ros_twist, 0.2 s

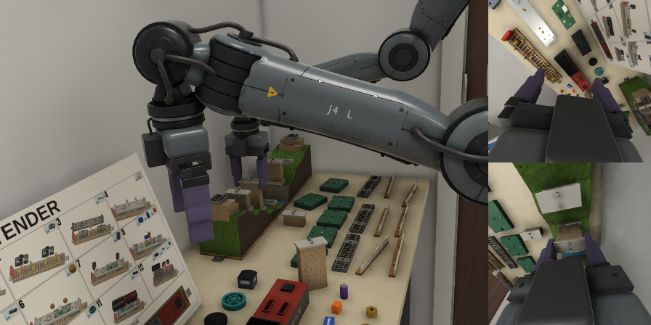R 576 -270 107, 0 0 -100, 99 -13 0, 55. L 489 262 265, 0 0 -100, 57 -82 0, 94. Base. Camera 237 781 516, 30 -90 -31, -95 -29 -9

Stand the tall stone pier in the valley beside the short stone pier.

right_twist: {linear: {x: 0.002, y: 0.000, z: -0.003}, angular: {x: 0.00, y: 0.00, z: 0.00}}
right_gripper: {position: 0.067}
left_twist: {linear: {x: 0.000, y: 0.000, z: 0.000}, angular: {x: 0.00, y: 0.00, z: 0.00}}
left_gripper: {position: 0.094}
cmd_vel: {linear: {x: 0.000, y: 0.000}, angular: {z: 0.00}}
